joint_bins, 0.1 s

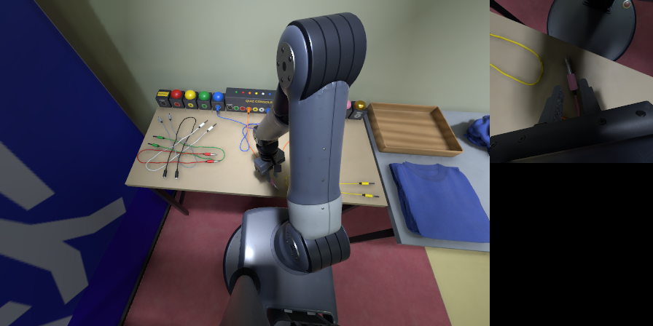R joints -22 41 114 -9 44 171, 315 74 44, -25 -22 -94, -62 78 -2, 27. Torso joints 498. Base. Head 5 62. Camera 5 160 729, 47 4 -88, 9 -100 0

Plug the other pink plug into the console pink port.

128 134 127 128 124 129 63 128 128 128 128 128 128
